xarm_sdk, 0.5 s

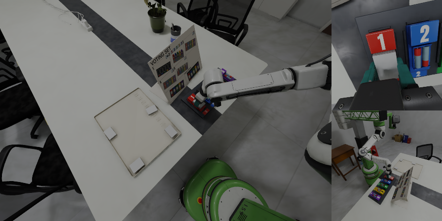R 597 -226 55, 3 -5 -100, 1 -100 5, 45. Base. Head -42 65. Camera 487 154 658, 31 -28 -91, -67 -74 0
arm.set_servo_cartesian([597.4, -226.4, 54.7, 177.3, -1.9, 0.5])
arm.set_gripper_position(404)
base.move(0.0, 0.0, 0.0)
head.move(-42.0, 65.1)

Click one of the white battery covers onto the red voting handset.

arm.set_servo_cartesian([597.6, -226.3, 52.1, 179.6, -0.1, 0.6])
arm.set_gripper_position(296)
base.move(-0.1, 0.0, 0.0)
head.move(-42.0, 65.0)
